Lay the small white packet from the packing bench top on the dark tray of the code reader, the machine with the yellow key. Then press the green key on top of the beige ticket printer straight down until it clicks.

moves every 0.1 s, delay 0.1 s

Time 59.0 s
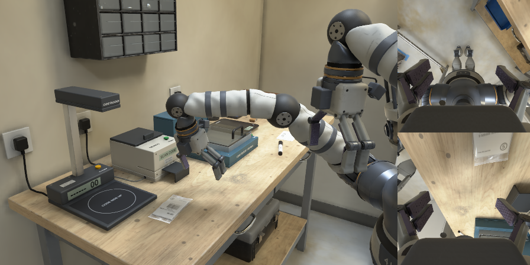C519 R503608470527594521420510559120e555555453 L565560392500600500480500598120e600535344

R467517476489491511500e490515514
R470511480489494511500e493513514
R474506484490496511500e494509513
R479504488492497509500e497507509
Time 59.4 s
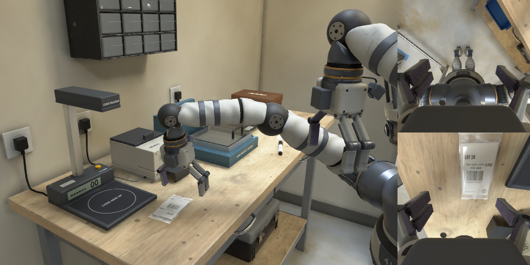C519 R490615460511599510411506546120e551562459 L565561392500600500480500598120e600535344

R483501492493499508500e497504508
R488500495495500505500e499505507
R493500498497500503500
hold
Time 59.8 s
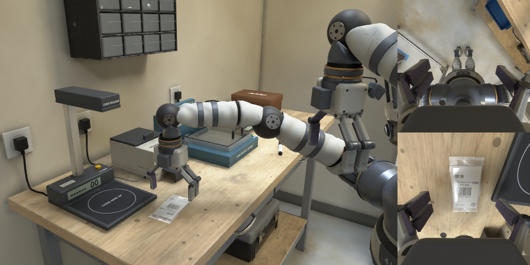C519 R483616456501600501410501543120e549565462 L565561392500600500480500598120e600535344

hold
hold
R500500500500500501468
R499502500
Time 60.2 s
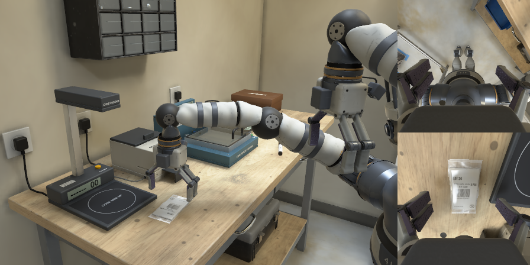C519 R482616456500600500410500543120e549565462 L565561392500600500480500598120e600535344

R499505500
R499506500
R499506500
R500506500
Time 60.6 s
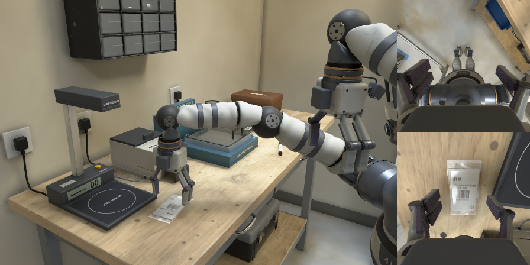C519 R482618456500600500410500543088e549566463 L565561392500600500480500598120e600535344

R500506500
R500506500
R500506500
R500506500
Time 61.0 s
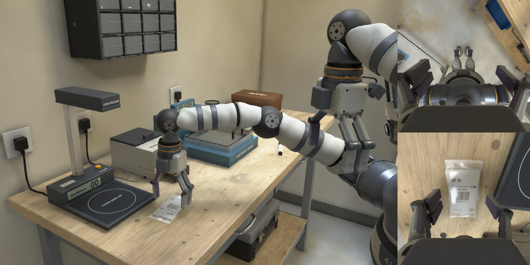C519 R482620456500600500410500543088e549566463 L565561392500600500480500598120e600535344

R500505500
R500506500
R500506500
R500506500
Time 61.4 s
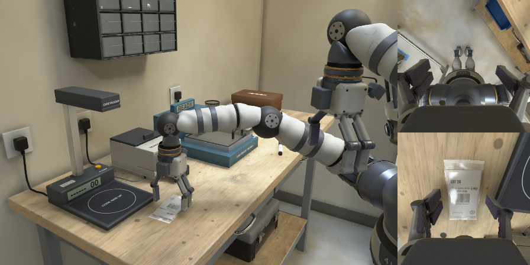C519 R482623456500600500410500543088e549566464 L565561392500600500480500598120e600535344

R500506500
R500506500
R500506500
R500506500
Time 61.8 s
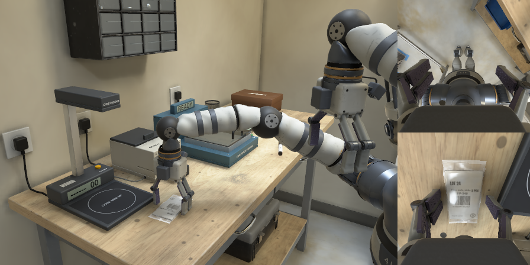C519 R482626456500600500410500543088e549566464 L565561392500600500480500598120e600535344

R500506500
R500500500
hold
hold
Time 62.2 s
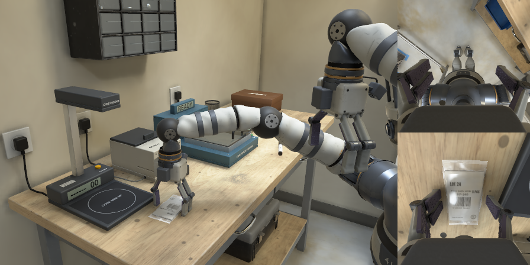C519 R482626456500600500410500543088e549566464 L565561392500600500480500598120e600535344

hold
hold
hold
R500499501500500500486
R500497501500500500478
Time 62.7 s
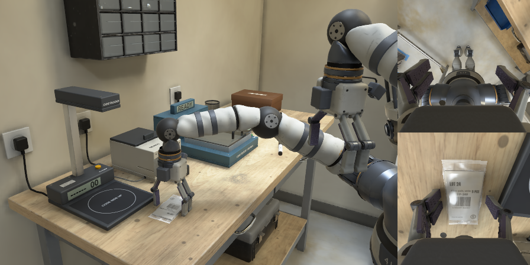C519 R482626456500600500410500543088e549566464 L565561392500600500480500598120e600535344

hold
hold
hold
hold
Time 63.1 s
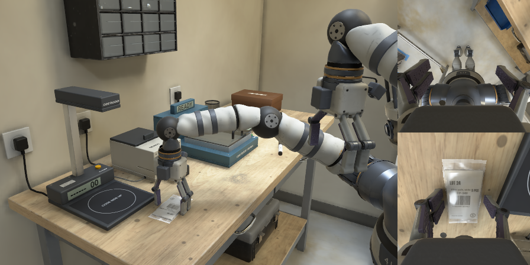C519 R482625456500600500410500543071e549566464 L565561392500600500480500598120e600535344

hold
R499501500500500500497
hold
hold
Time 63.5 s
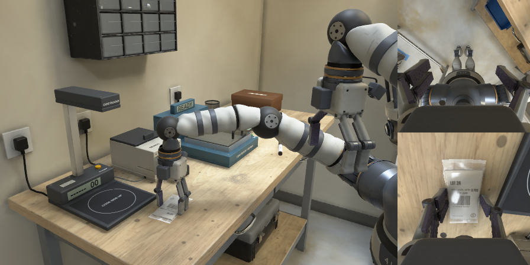C519 R482625456500600500410500543065e549566464 L565561392500600500480500598120e600535344

R500497500
R500492500
R500484500
R500481499
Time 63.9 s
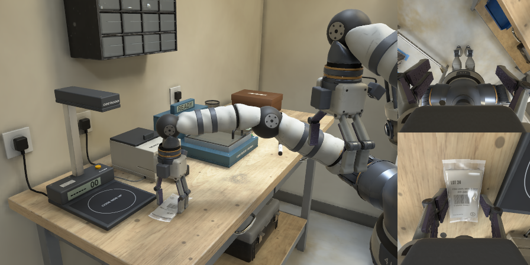C519 R482623456500600500410500543065e549566464 L565561392500600500480500598120e600535344

R500487499
hold
R500500500
hold
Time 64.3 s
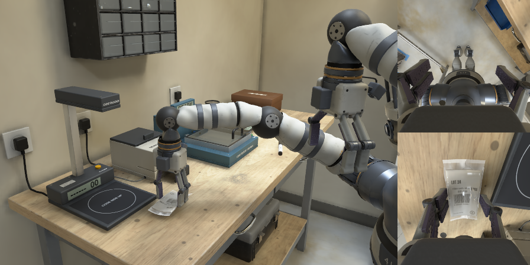C519 R482619456500600500410500543064e549566463 L565561392500600500480500598120e600535344

R499498500
R496492500498504503500
R491484500497509505500
R489481501495514507500
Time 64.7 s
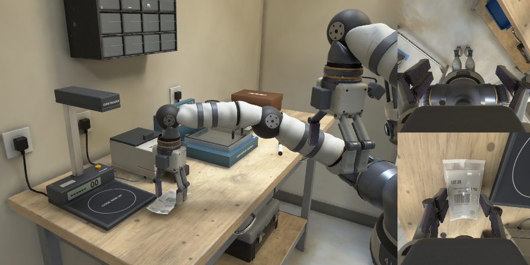C519 R481616456497600498412498547064e549565463 L565561392500600500480500598120e600535344

R487484500495516508500
R486486501494517509500
R486488500494517509500
R486489500494517509500
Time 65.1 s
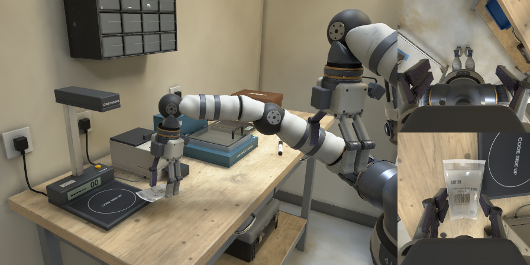C519 R475610456485599493425493566064e550563464 L565561392500600500480500598120e600535344

R485490501494517510500
R485491501494517510500
R485492501494517509500
R485493500494517509500
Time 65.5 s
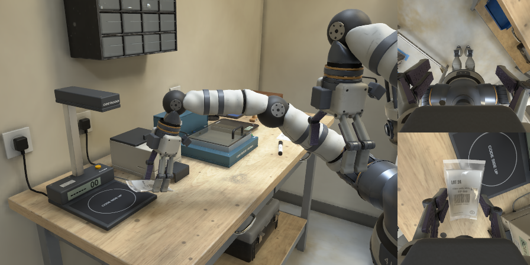C519 R469606456470595490445491583064e553559466 L565561392500600500480500598120e600535344

R485494500495517509500
R485494501495517509500
R485495501494517509500
R484496501494517510500
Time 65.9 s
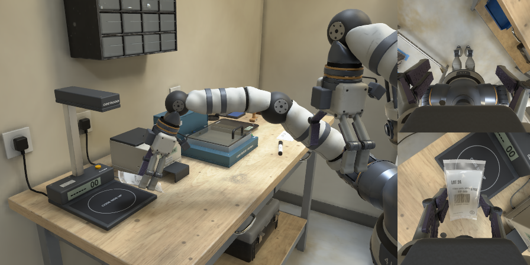C519 R463603457456590492468493594064e555556466 L565561392500600500480500598120e600535344

R484496501494517510500
R484497501494517509500
R483498501495516509500
R482500502495517509500
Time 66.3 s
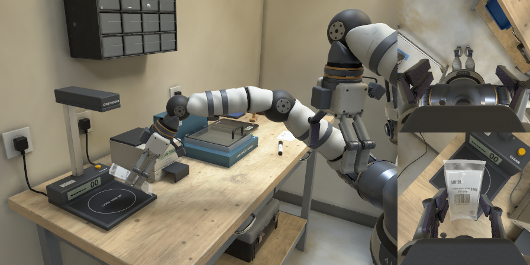C519 R456602457444583496493499600064e556554465 L565561392500600500480500598120e600535344

R482501502495517509500
R481503502494517510500
R481507502495516509500
R482514503496513507500
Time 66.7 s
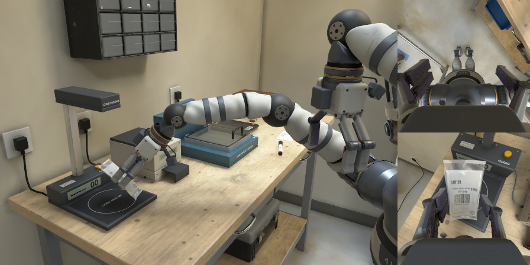C519 R449603458434575505516508598064e555556459 L565561392500600500480500598120e600535344

R483520503498509505500
R486523503
R490523503500501501500
R492520502
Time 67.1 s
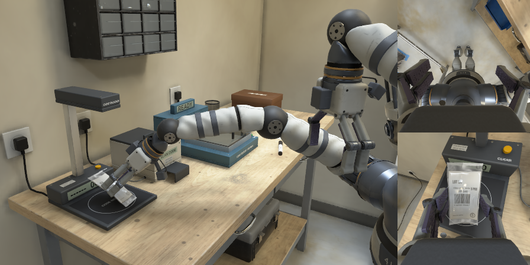C519 R442611459431571510526512596064e550563456 L565561392500600500480500598120e600535344

R494517502500500500521
R495514501
R497511501
R498506500
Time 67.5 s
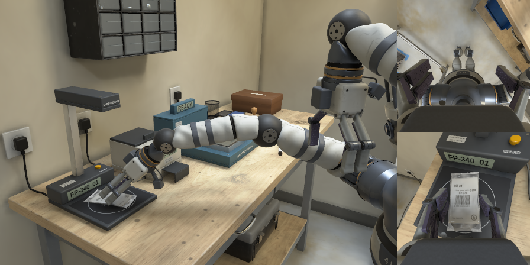C519 R440617460431572510527512596064e547569456 L565561392500600500480500598120e600535344

hold
hold
hold
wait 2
R508489500
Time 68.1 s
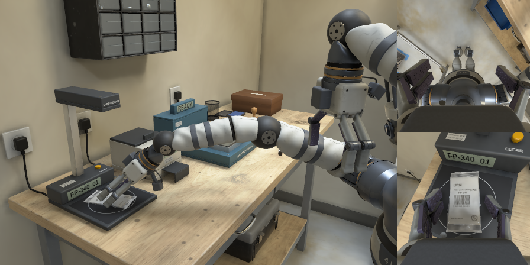C519 R440618460431571510526512596085e547570456 L565561392500600500480500598120e600535344

R518477502
R526466510501500499500
R529463520502500498460
R529464529502500497460
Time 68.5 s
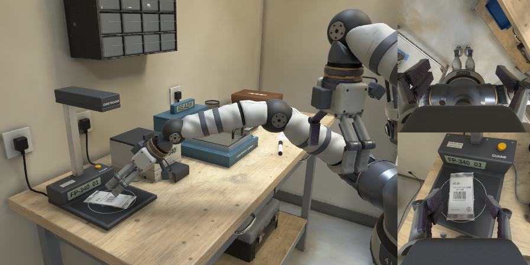C519 R447608462431571511526511596085e552559457 L565561392500600500480500598120e600535344

R528468535501500496460
R526471541501500496500
R524474545502500496500
R522477548502500496460
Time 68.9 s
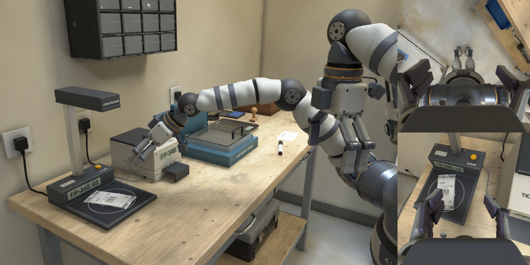C519 R458595477433573512526508596072e563547465 L565561392500600500480500598120e600535344

R520479549502500496460
R518482551502500496460
R517485553503500496471
R515490555
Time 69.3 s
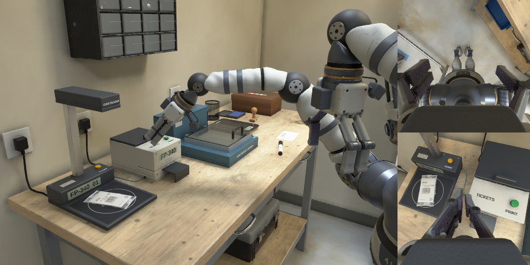C519 R466587497437576513525504597000e569544477 L565561392500600500480500598120e600535344

R513494555502501497500
R510501552502501497500
R506507545
R501512533
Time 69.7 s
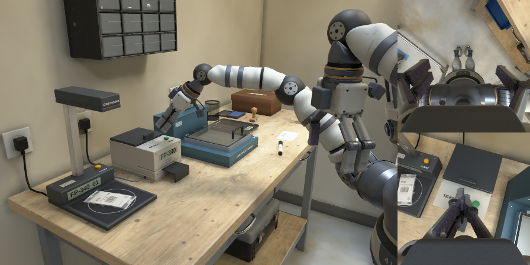C519 R471585518440578515526501597000e570548487 L565561392500600500480500598120e600535344

R498513522
R498509511
R499503504501500500500
hold
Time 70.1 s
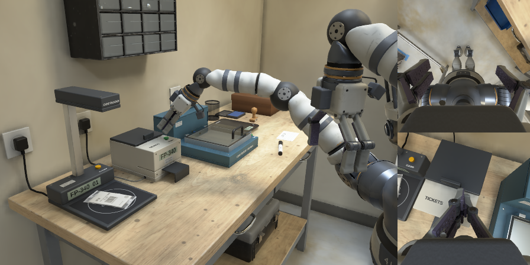C519 R471589526440579515526501597000e568554492 L565561392500600500480500598120e600535344

hold
hold
R500500500
R500501500
R500504500
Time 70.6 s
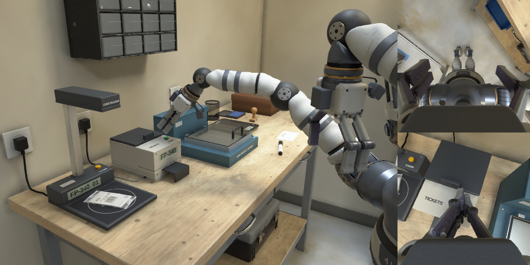C519 R471589526440578516526500597000e567554492 L565561392500600500480500598120e600535344

R500506500
R500506500
R500506500
R500506500
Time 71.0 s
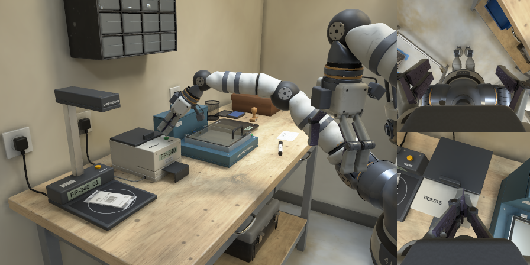C519 R471591526440578516526500597000e568554492 L565561392500600500480500598120e600535344

R500506500
R500507500
R500508500500500499500
R500500500500500500500
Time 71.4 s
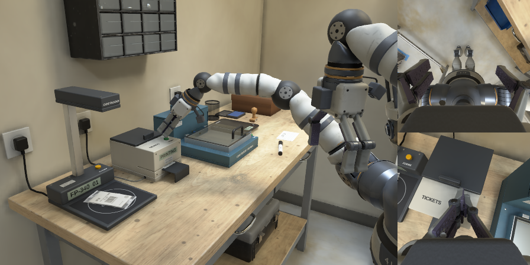C519 R471593526439578516526500597000e568553493 L566561392500600500480500598120e600535344

R500500500500500499500
hold
hold
hold
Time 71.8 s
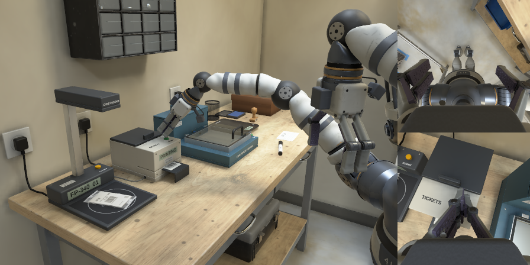C519 R471592526440578516526500597000e568553493 L565561392500600500480500598120e600535344

hold
R500496500500500499500
R500491500
R500492500
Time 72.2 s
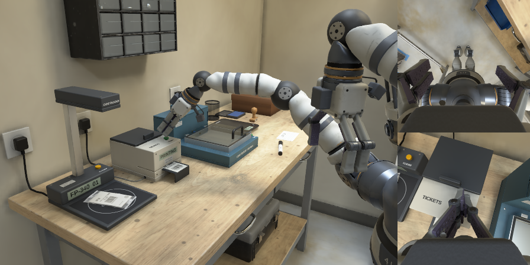C519 R471591526440579516526500597000e568554492 L565561392500600500480500598120e600535344

R500496500
hold
hold
R506492499500500500540
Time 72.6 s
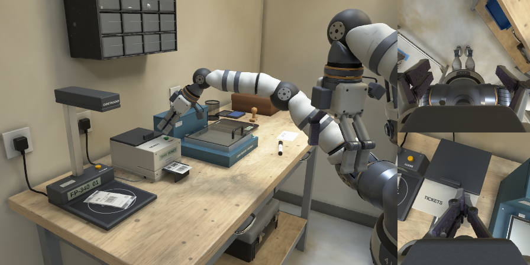C519 R471590526440579516526500597000e567554492 L565561392500600500480500598120e600535344

R512486496499500500540
R516486493499500499540e507479480
R515488495500500499540e501478466
R514485498501501501540e501481467
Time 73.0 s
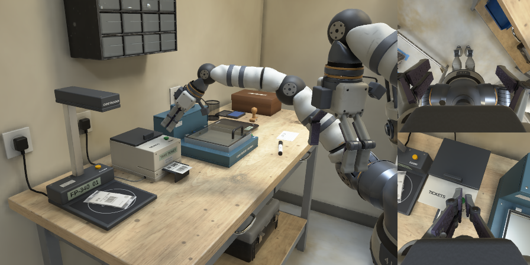C519 R476585525441579515526500597016e571549489 L566560392500600500480500598120e600535344

R515486497500500500540e502486474
R518489496500500499540e502489473
R521487494500500499540e504488468
R523489493500500500540e503489468
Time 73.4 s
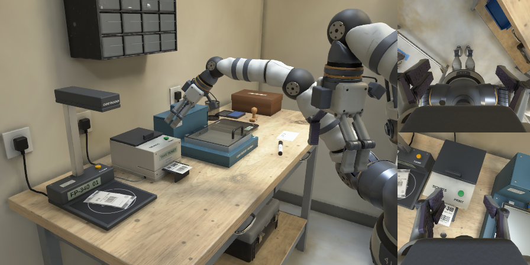C519 R483580523440579516526500597091e572542477 L565561392500600500480500598120e600535344

R521489493500500500500e504491473
R515494496e502496483
R506498498
hold
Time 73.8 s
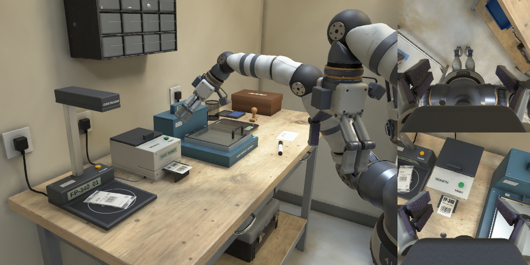C519 R490576521440578516526500597120e574538466 L565561392500600500480500598120e600535344

hold
hold
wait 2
R500502499
hold
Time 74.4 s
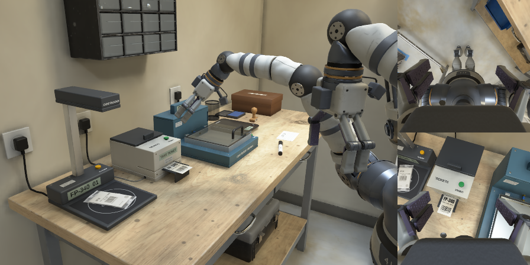C519 R490576521440579516526500597120e573538466 L565561392500600500480500598120e600535344

R500501500
hold
hold
hold
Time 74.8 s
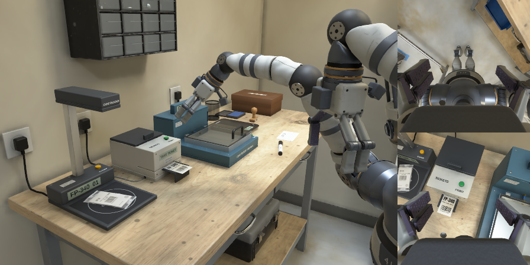C519 R490576521440579516526500597120e573538466 L565561392500600500480500598120e600535344

hold
hold
hold
hold
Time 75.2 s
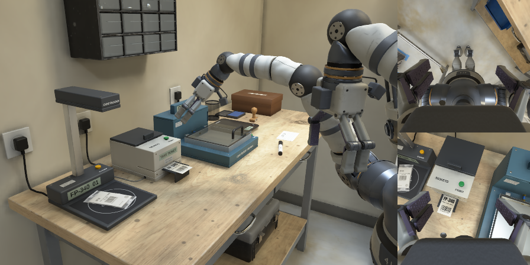C519 R490576521440579516526500597120e573538466 L565561392500600500480500598120e600535344

hold
hold
hold
hold
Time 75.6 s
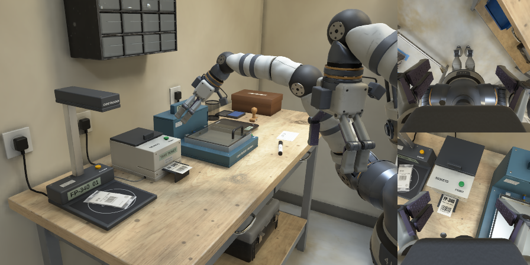C519 R490576521440579516526500597120e573538466 L565561392500600500480500598120e600535344

done
